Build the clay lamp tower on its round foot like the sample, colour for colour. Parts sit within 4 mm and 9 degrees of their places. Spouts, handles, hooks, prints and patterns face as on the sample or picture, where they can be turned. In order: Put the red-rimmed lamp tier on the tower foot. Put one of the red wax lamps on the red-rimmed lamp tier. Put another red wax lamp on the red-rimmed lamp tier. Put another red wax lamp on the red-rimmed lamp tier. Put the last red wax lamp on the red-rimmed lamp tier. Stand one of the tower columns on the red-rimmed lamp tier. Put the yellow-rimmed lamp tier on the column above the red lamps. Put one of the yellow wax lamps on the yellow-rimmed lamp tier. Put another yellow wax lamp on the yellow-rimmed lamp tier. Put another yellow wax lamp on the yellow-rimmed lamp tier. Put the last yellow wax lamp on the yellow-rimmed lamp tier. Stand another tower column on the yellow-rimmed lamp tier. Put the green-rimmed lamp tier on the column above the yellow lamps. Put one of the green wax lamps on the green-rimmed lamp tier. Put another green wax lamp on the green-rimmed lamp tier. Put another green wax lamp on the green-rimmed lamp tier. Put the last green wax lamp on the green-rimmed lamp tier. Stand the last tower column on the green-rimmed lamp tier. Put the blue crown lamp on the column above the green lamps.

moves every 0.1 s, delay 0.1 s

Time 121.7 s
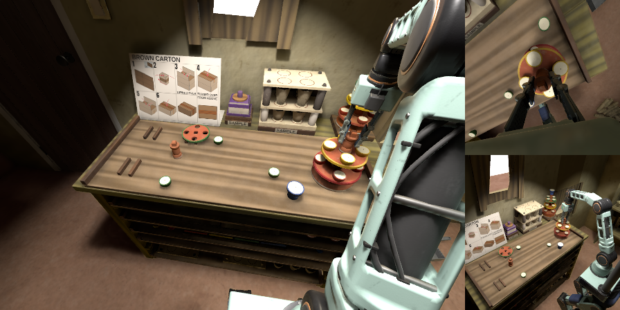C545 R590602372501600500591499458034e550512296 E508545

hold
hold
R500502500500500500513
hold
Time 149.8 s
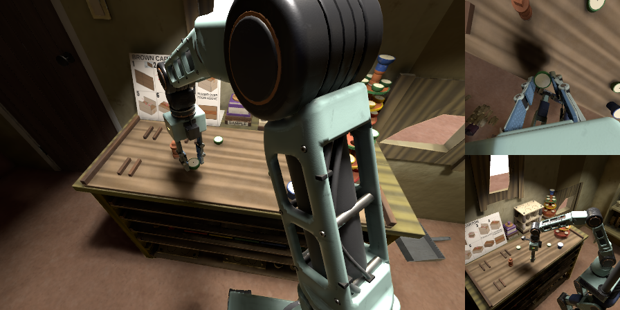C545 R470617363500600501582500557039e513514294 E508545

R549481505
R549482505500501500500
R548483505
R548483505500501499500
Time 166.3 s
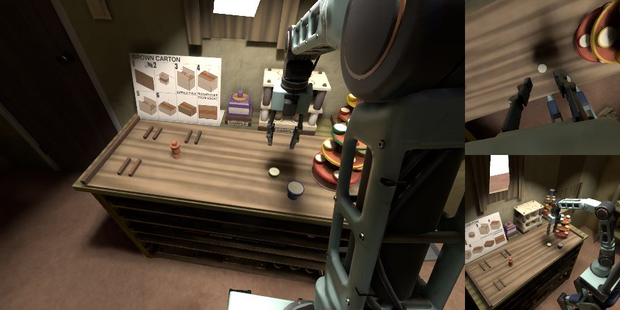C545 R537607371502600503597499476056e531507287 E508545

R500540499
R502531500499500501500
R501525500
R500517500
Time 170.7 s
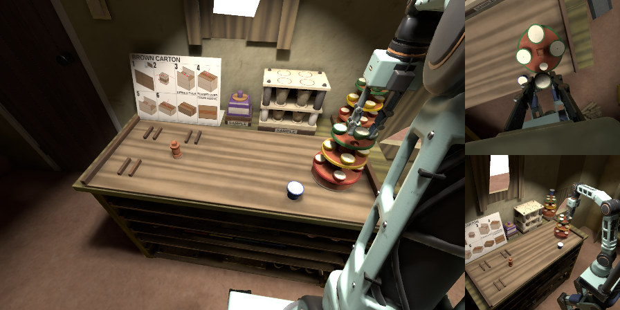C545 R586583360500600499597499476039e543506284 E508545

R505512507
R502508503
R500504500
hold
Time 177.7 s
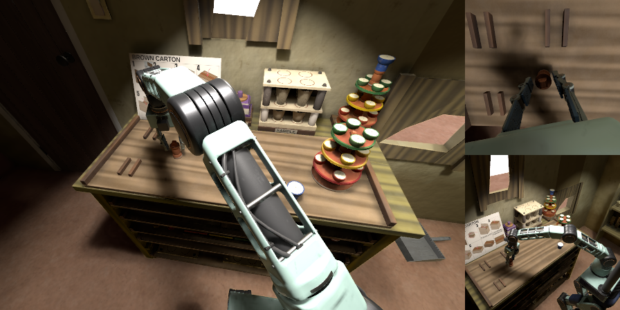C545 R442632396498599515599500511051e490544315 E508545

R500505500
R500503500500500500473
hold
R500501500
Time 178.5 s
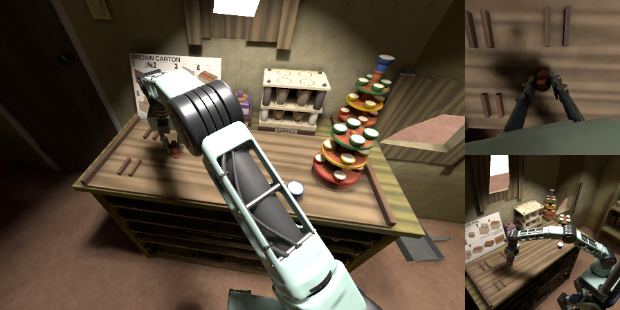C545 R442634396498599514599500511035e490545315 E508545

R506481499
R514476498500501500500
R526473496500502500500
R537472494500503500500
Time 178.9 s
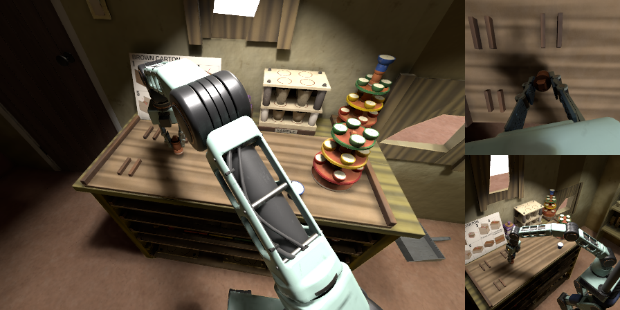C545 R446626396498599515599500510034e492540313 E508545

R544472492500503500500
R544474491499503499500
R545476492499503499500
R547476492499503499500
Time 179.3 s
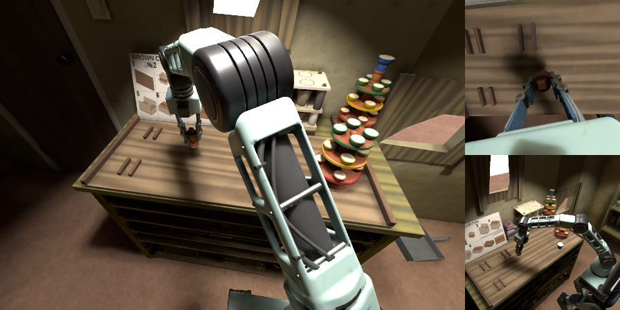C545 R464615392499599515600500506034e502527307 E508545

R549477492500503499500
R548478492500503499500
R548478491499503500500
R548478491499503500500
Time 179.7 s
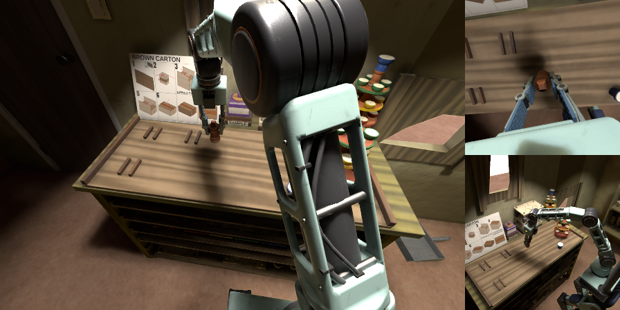C545 R485605389500599515600500501034e513517299 E508545

R548479491500503499500
R548479492500503499500
R549479492499504500500
R547480492499503500500
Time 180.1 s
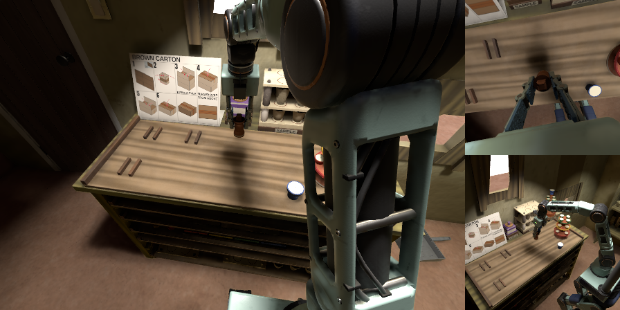C545 R506596386500599515600500497034e522510292 E508545

R548481491500503499500
R549481491500503499500
R550481492500503499500
R549481492499503500500
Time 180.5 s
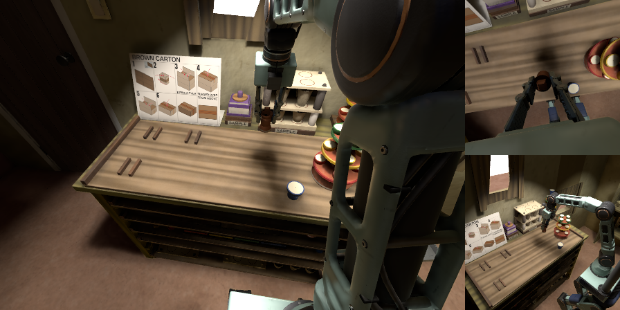C545 R527588382501599515600500492034e529507285 E508545

R549482491499503500500
R549482492500503499500
R549482492500503499500
R550483491500504499500
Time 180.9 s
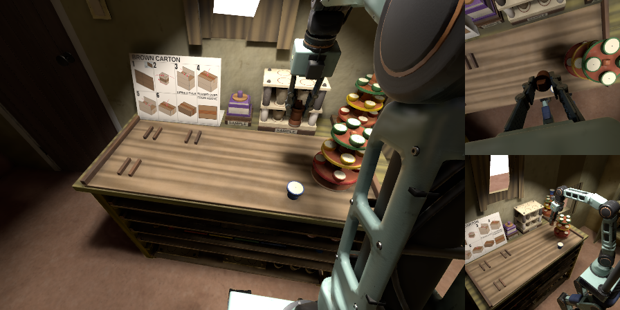C545 R549580379502599514599500488034e534505282 E508545

R550485491500504500500
R550485491500503500500
R549487492500503500500
R547490492500503499500e507503509
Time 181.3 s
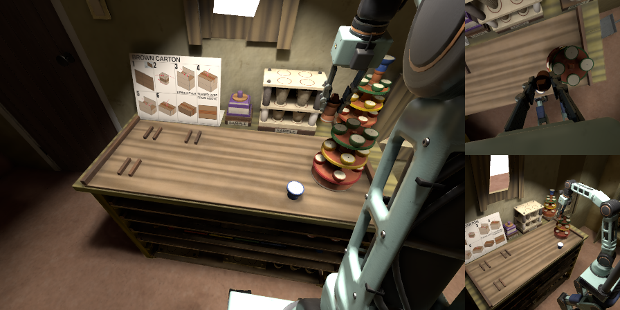C545 R571573375502599514598500483034e539505282 E508545

R542494493500502499500
R534499494500502499500
R526506495
R516511498
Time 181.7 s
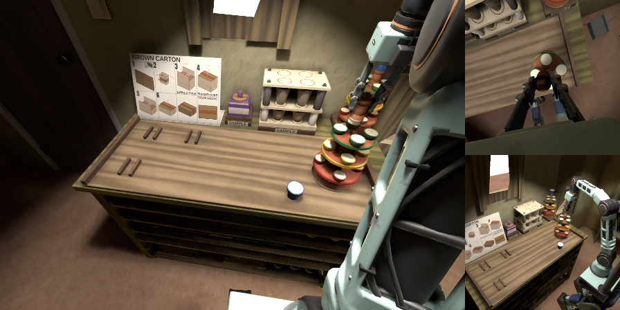C545 R588572372503599514598500479034e542507285 E508545

R508510499
R502507499
R500504499
hold
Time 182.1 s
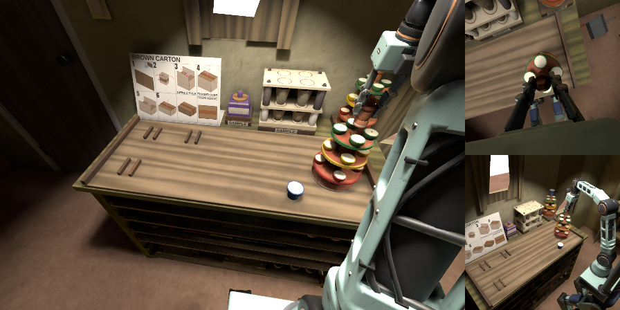C545 R591575371504599514598499479034e544507286 E508545

R500500500
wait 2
R500501500
R499503500
R499505500
R499506500
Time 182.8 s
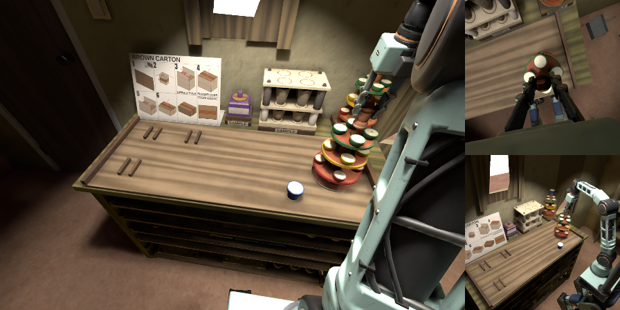C545 R591576371504599514598499479034e544507286 E508545

R499506500
R499505500
R500505500
R500505500
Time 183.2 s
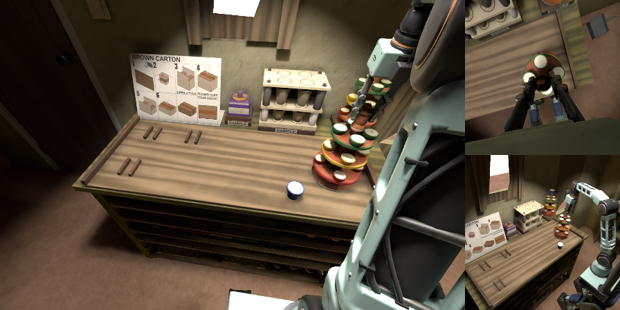C545 R590579371504599514598499479034e543507286 E508545

R500505500
R500505500
R500506500
R500506500
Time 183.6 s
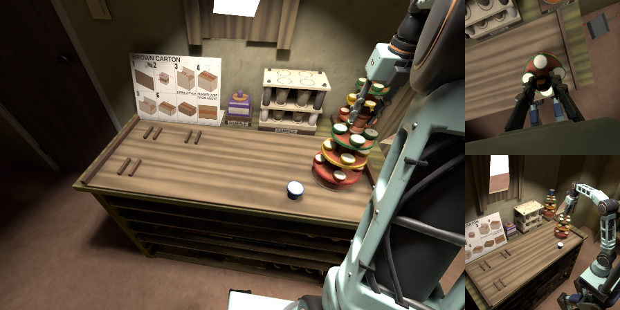C545 R590581371504599514598499479034e543507286 E508545

R500505500
R500505500
R500505500
R500503500
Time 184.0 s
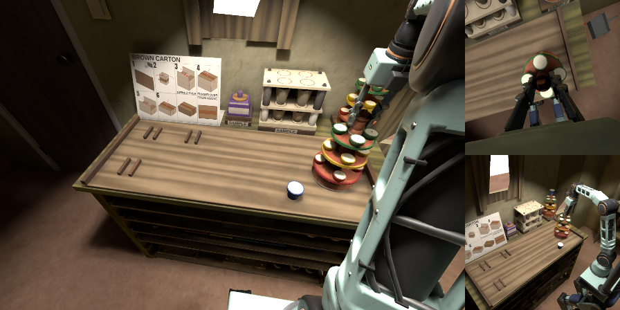C545 R590584372504599514598499479034e543507286 E508545

R500501500
hold
hold
R500500500500499500513
hold
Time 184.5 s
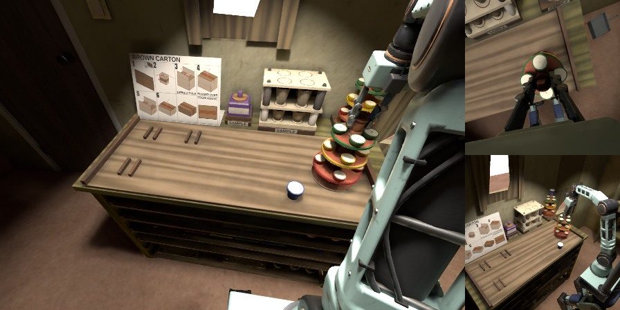C545 R590585372504599514598499479034e543507287 E508545

hold
hold
hold
hold
R500496500
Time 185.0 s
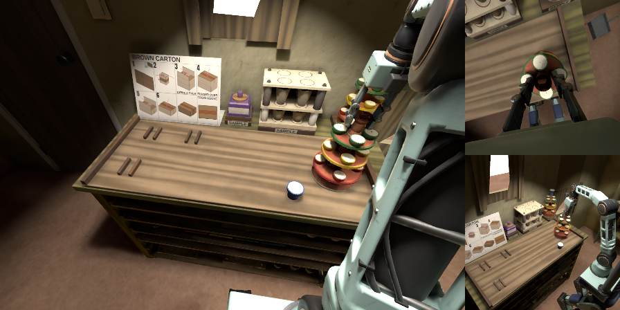C545 R590585372504599514598499480048e544507287 E508545

R500490500
R500480500
R500473499
R500472498
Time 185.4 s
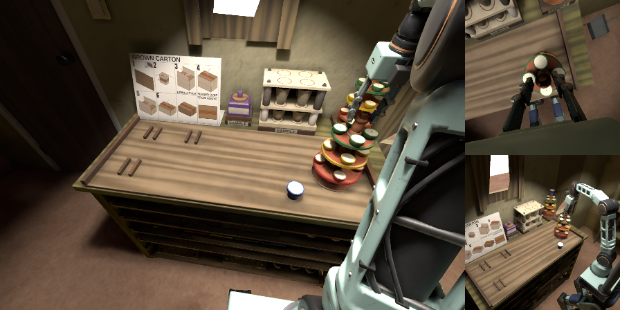C545 R590577372504599514598499480048e544507286 E508545

R501476496499501500523
R501483489
R499491480499500501500
R492502472498500501500
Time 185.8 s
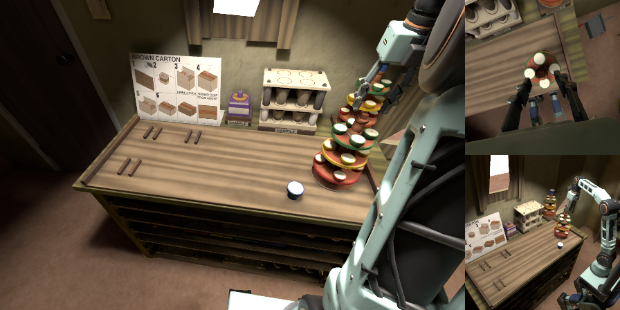C545 R590570368504599513598499479065e544506284 E508545

R485513468
R477523469497500500500
R473529472497501501500
R469535477497501501500
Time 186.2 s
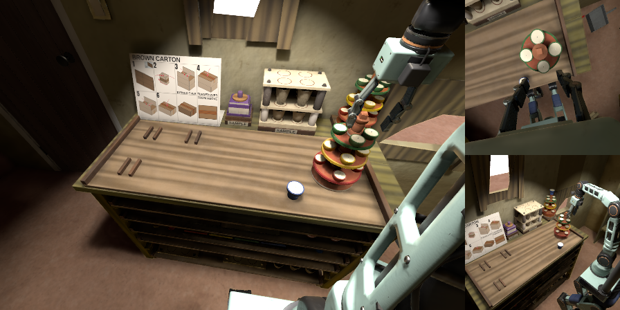C545 R583577355503599510598499479071e541503272 E508545

R468536480497501501500
R467537485497500501500
R468539489497500501500
R469540494497501501500
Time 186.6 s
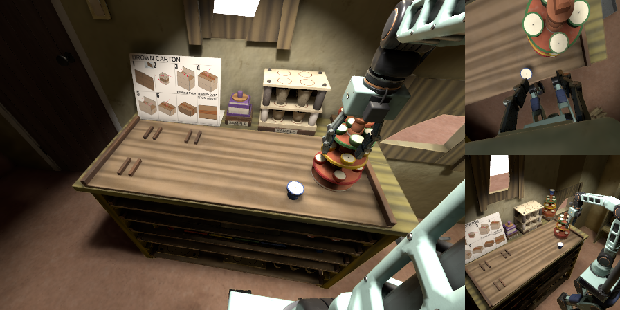C545 R569593347502600506598499478071e540501263 E508545

R470540498497501501500
R471542502
R475540505498500501500
R480537507498501501500
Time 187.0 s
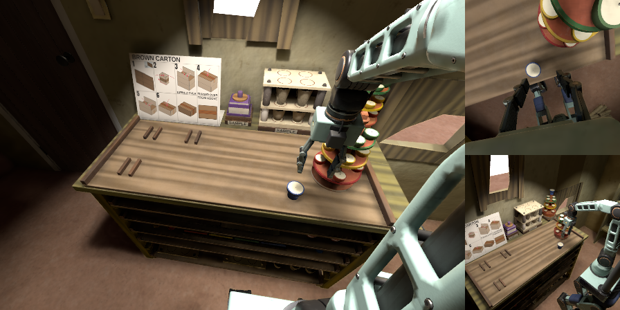C545 R557611347501600503597499477071e538502267 E508545

R486533508498501501500
R491526506
R495521504
R498514502
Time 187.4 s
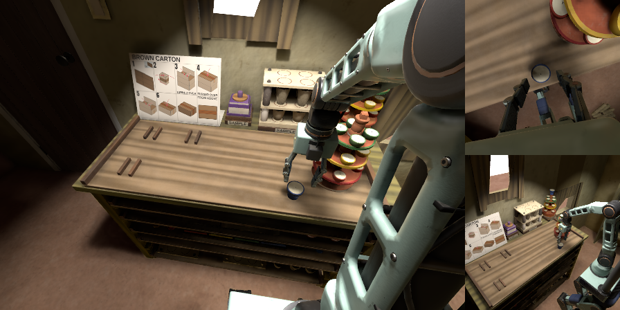C545 R551624349501600500597499476071e537504278 E508545

R500509501
hold
R500501500
hold
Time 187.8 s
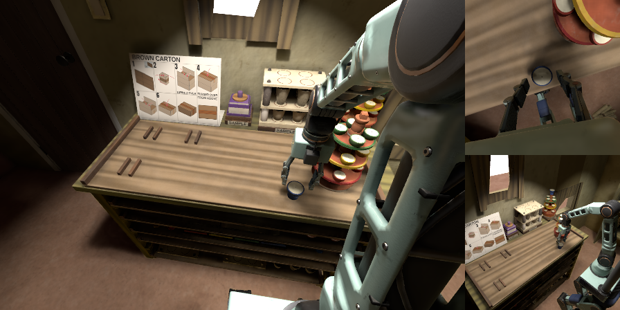C545 R551627350500600500597500476071e536505281 E508545

hold
R500504500
R500509500
R499515500
R499518500
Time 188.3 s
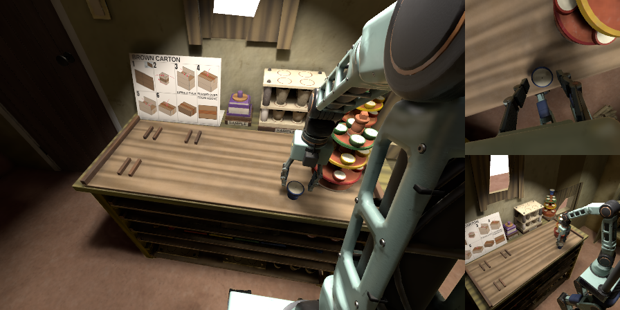C545 R551630350500600500597500476071e536505282 E508545

R500518500
R500515500
R500512500
R500509500
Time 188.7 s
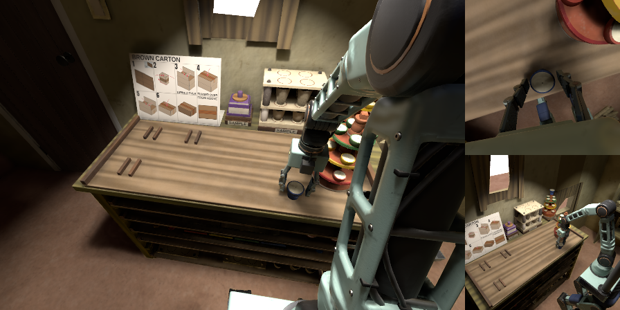C545 R551637350500600500597500476071e536507287 E508545

R500506500
R500503500500500500473
hold
R500501500
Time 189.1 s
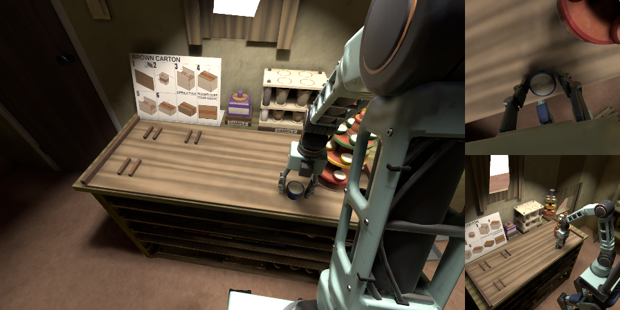C545 R551640350501600500597499476069e536508289 E508545

hold
hold
hold
hold
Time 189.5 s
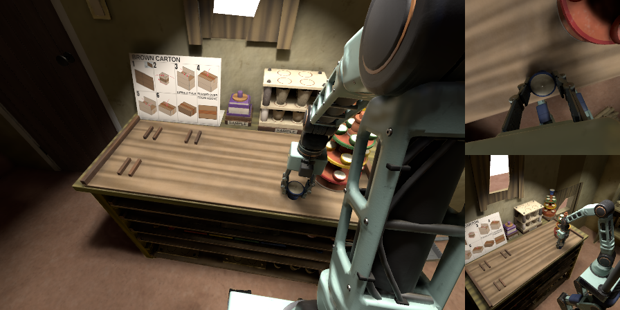C545 R551640350501600500597500476052e536508289 E508545

R500495500
R500488500
R500477500
R500468500
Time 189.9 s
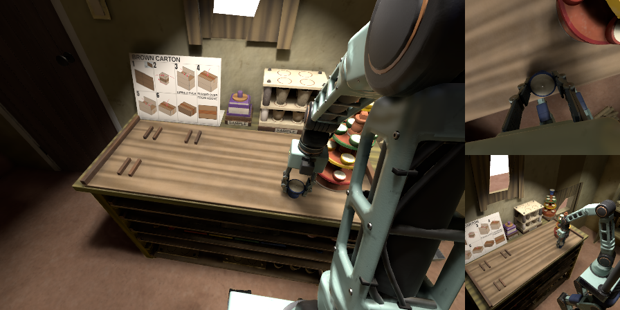C545 R551635350501600500597500476052e536507285 E508545

R501457501500501500500
R502450502500502500500
R504448502
R507448503500501500500
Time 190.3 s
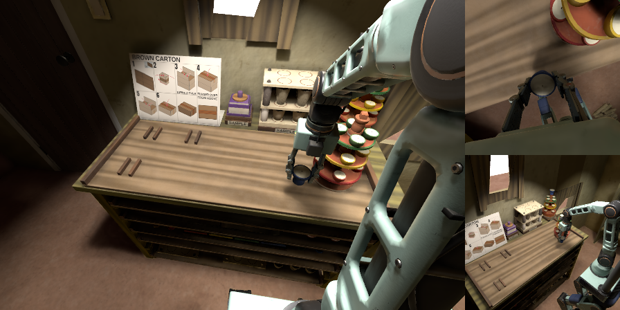C545 R551617350500600501597500475052e537504277 E508545

R510448505499502500500
R513449507
R516452510500501500500
R520453511500501500500
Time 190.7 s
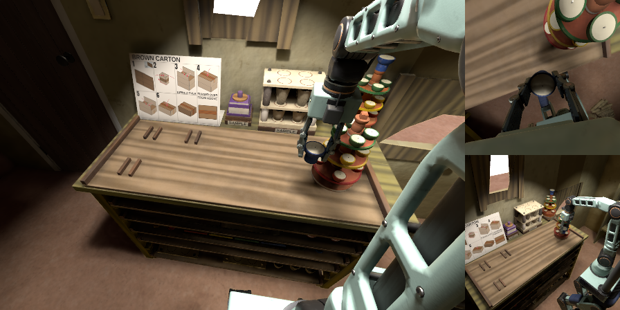C545 R556595353500600500596500473052e538502270 E508545

R524455513500502500500
R528458515
R532461517500501500500
R534465519500501499500
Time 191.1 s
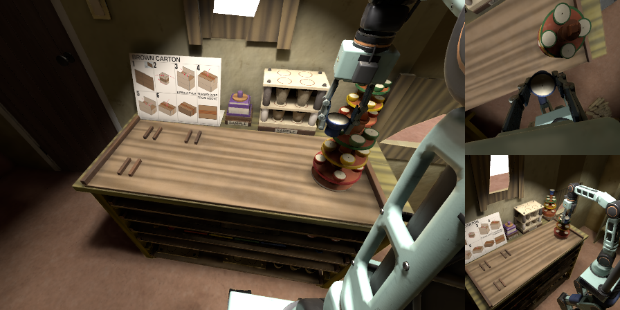C545 R567575358500600500596500471052e539503273 E508545

R536470520500502499500e506511535
R536476520
R534483518500501500500
R530491516
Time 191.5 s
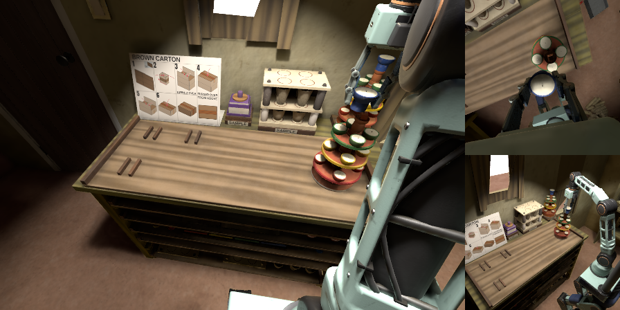C545 R582562367501600500595499469052e542507287 E508545

R522500512
R515507509
R508508504
R503507501
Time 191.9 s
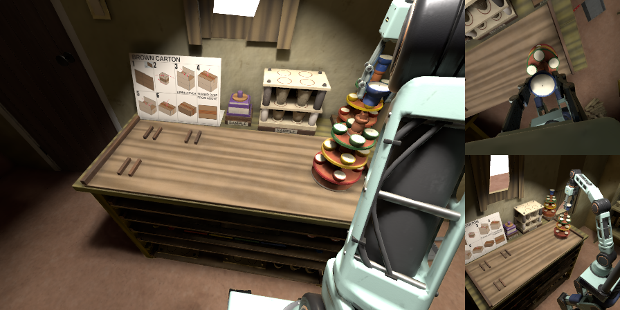C545 R590563371500600500595500469052e548513297 E508545

R500504500
hold
hold
hold
R500503500
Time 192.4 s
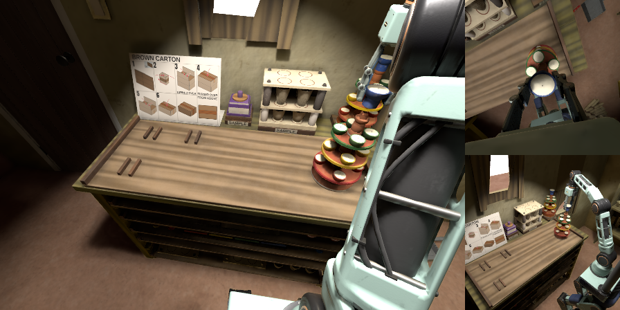C545 R591564371501600500595499469052e547513297 E508545

R499505500
R499508500
R499509500
R500510500
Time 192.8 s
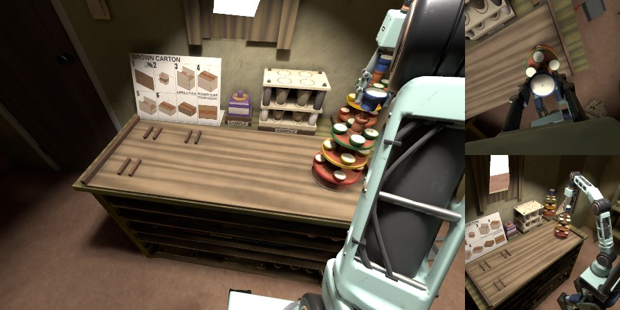C545 R590567371501600500595499469052e547512297 E508545

R500509500
R500507500
R500506501
R500505500
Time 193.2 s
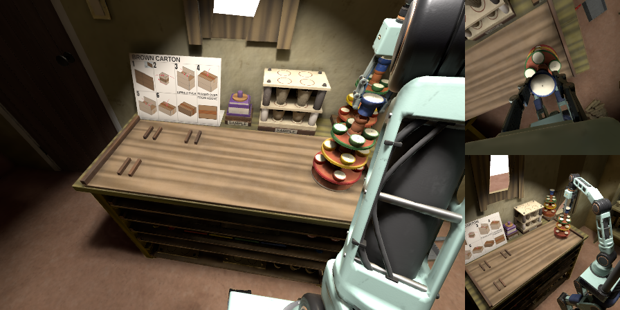C545 R590571372501600500595499469052e547512296 E508545

hold
hold
R499502501500502500500
R499500501500504500500
